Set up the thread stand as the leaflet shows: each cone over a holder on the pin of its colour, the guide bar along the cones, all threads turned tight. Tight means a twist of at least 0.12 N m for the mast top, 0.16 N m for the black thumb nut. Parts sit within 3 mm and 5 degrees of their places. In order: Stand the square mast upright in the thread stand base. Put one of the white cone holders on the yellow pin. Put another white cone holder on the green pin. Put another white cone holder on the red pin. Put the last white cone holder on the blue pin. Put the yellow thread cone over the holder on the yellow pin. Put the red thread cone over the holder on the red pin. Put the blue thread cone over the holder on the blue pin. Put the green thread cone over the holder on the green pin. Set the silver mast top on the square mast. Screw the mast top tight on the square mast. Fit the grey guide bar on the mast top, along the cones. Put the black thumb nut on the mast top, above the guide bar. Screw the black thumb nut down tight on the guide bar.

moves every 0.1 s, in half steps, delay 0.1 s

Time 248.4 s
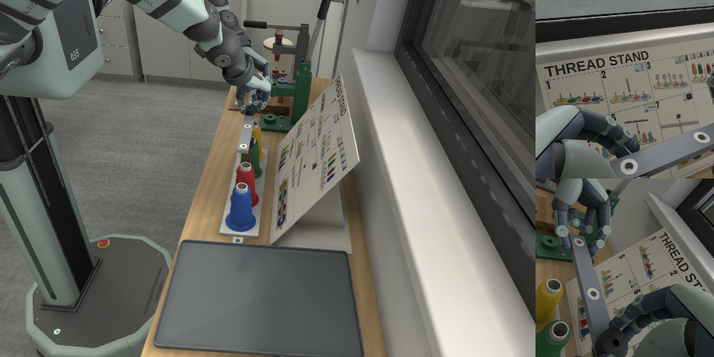C539 R495608443491598515587501549020t512524604i520556605m505557605r492534552e441517381 L497612478495571429400500507021t512478604i520443605m506443605r492466555e436537557

R494500502498608502500r500500498
R494500502498604500500t502515496i499491498m500493498
R496500500498586500500t501505499i500497500m500497499r500500501
R496500500500564500500t500499500i501500500m500501500
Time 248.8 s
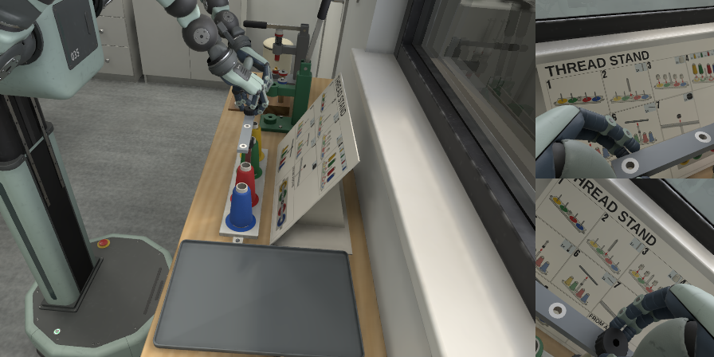C539 R495608444504599516597500474020t512524604i520557605m505557605r492534550e438511402 L497612478495571429400500507021t512478604i520443605m506443605r492466555e436537557

R496502498500538500500i500501500
Rt500499500m500501500
Ri499501500m500501500
Rt500497500i499503500m500503500
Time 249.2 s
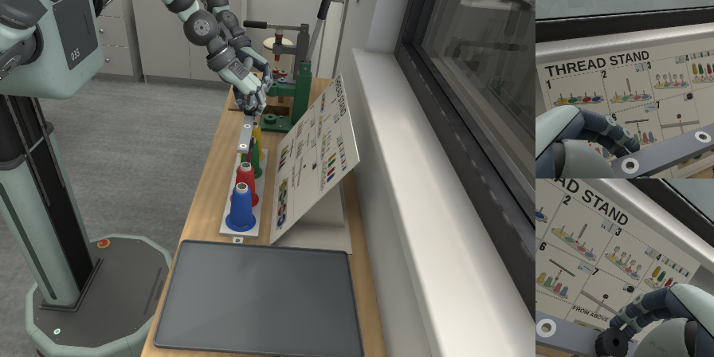C539 R495608443508599515588500452024t512522605i520558605m505559605r492534551e438513412 L497612478495571429400500507021t512478604i520443605m506443605r492466555e436537556

Rt500492500i499507500m500507500r500500501
Rm500508500r500500503
Rt501495500i500503500m501507500r500500503
Rm501501500r500500503
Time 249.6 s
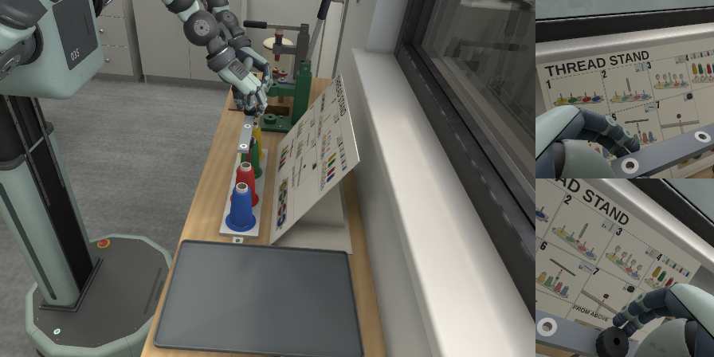C539 R495608444508599515588500453037t512515605i519564606m505565605r492534553e438513412 L497612478495571429400500507021t512478604i520443605m506443605r492466555e436537557

R498498498500486500500m500498500
R498498498500464500500
R498498496502438500500
R500498496502414500500
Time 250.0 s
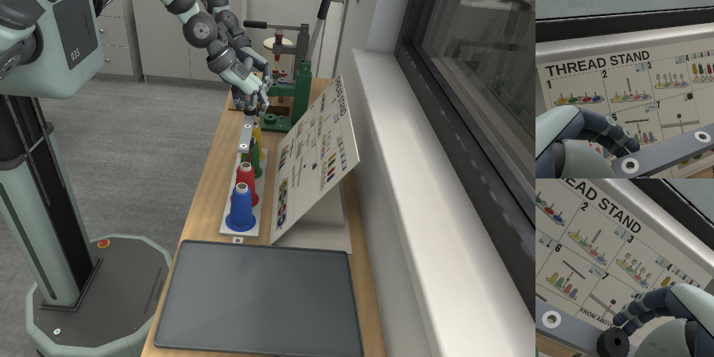C539 R495608444505599516595500470037t513514605i520564606m505565605r492534555e438512409 L497612478495571429400500507021t512478604i520443605m506443605r492466555e436537557

R502498496502398500500
R502496496502392498500
R502496498502390498500
R502498500500386498500
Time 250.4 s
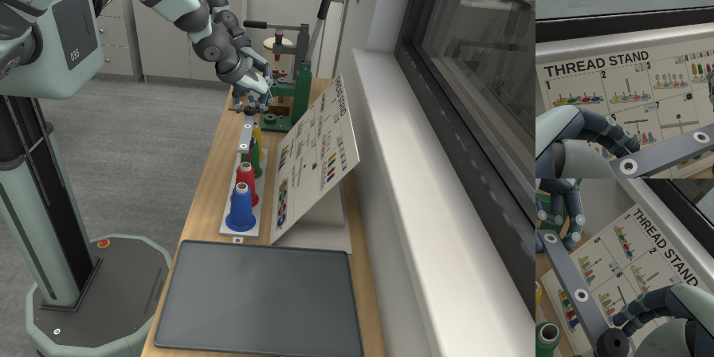C539 R495608443492598515591501542037t513514605i520564606m505564605r492534555e440514387 L497612478495571430400500507021t512478604i520443605m506443605r492466555e436537557

R500498502500382498500t500503500i500497500m500498500
R500498502502382500500t500506500i500494500m500494500
R500498500502390500500t500509500i500491500m500491500
R498500500500412500500t500511500i500494500m500489500
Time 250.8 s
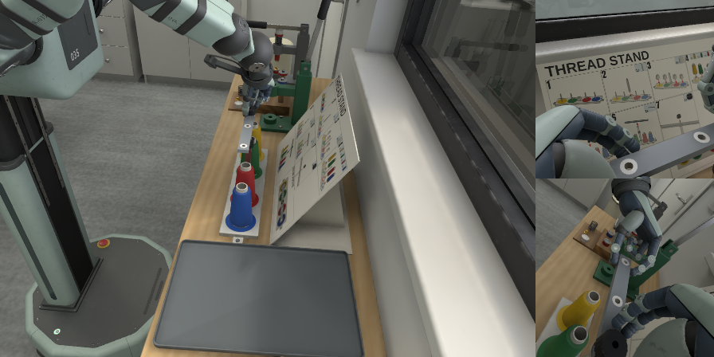C539 R496608443483598504527501596030t513518605i520560606m505561605r492534555e446523382 L497612478495571429400500507021t512478604i520443605m506443605r492466555e436537557

R494500500500446500500t500504500i500494500m500495500
R494498498500498500500t500501499i500498499m500499499
R494498496500546500500t500509497i499494498m500496498r500500499
R494500494500586500500t501519494i499492497m500493497r500500498e471466455
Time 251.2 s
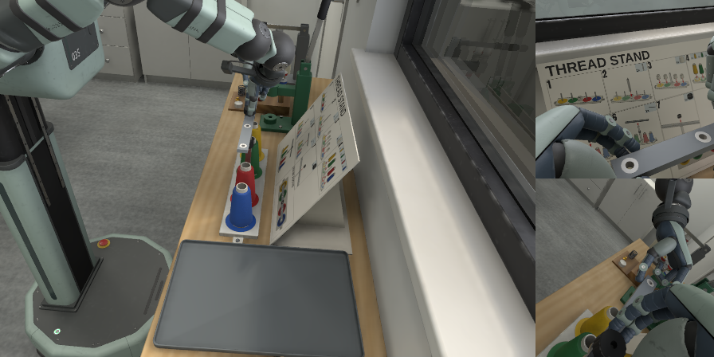C539 R496608444482598500504501600023t513520605i520556606m505556605r492534555e451529387 L497612478495571429400500507021t512478604i520443605m506443605r492466555e436537557

R494498496500608500500t502523493i499489497m500491496
R494498496500614500500t503521493r500500497
R494498498500616500500m500490496
R494500500498614500500i498489497r500500498
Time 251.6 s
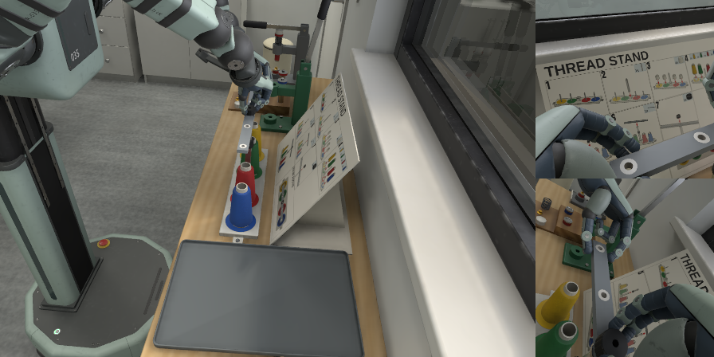C539 R496608443488598513573501568020t512523604i521556605m505556605r492534552e443520380 L497612478495571430400500507021t512478604i520443605m506443605r492466555e436537557

R492500500498612502500t503519494r500500498
R492500500500608500500
R494502500500604500500t502515495i498490497m500491497r500500498
R494500500498590500500t500506499i499496499m500497499r500500501
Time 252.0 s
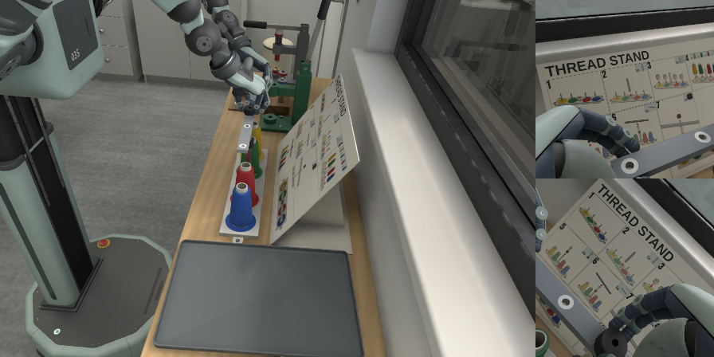C539 R496608443501598517600500494020t513523604i521556605m505556605r492534550e439512395 L497612478495571429400500507021t512478604i520443605m506443605r492466555e436537557

R494500500498568500500t499500500i500501500m500501500
R496498500502522500500
R496496498504474498500t500500499i500501500m500501500
R498496494508436498500t501499500m500501500
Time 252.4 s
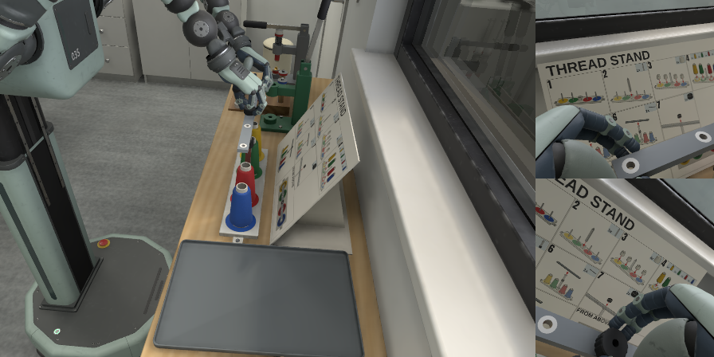C539 R495607444507598517592500462023t512522604i521558606m505558605r492534551e438512410 L497612478495571429400500507021t512478604i520443605m506443605r492466555e436537557

R500496496512412500500t501497500i500502500m500502500
R502498496512402500500t501493500i500506499m500506499r500500501
R502498498512400500500i499507499m500507499r500500503
R504496500512400502500i499505500m500505500
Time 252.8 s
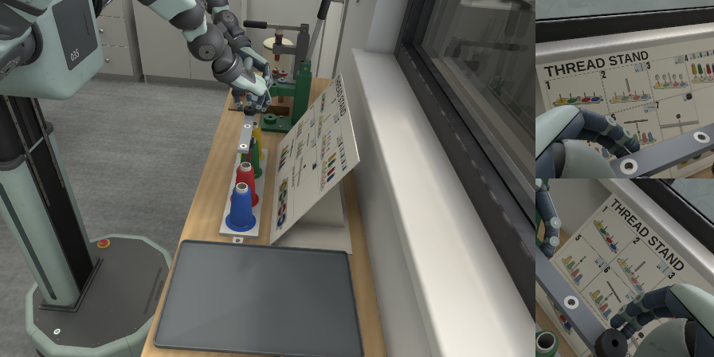C539 R495608443493597524597501525031t513518604i521561605m505562605r492534552e440513387 L497612477495571430400500507021t512478604i520443605m506443605r492466555e436537557

R504496500510398504500i499501500m500501500r500500503
R504500500510398506500
R504500500508400508500t500501500i500499500m500499500
R502500500506418508500t500503500
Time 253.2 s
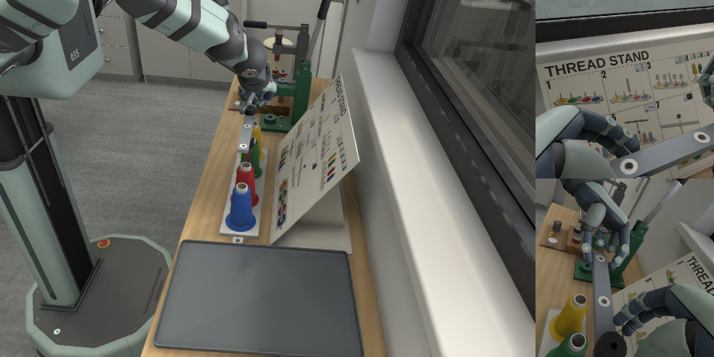C539 R496607443472594518554500584037t513515604i520564605m505565605r492534555e446524377 L497612478495571429400500507021t512478604i520443605m506443605r492466555e436537557

R498500502502440506500t500510499i500496500m500497499r500500499
R494498500500466504500t500501500i500499500m500499500r500500501
R494498500t500498500
Rt500495501r500500501
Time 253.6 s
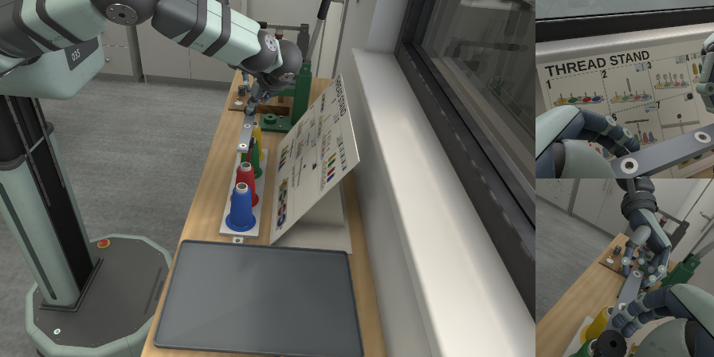C539 R496607443463593506519501598030t513520604i520562605m505563605r492534555e452534383 L497612478495571429400500507021t512478604i520443605m506443605r492466555e436537557

hold
Rt500500501i500499500m500499500
R498502498502502500500t500504500i500496500m500496500
R496502498t500505500
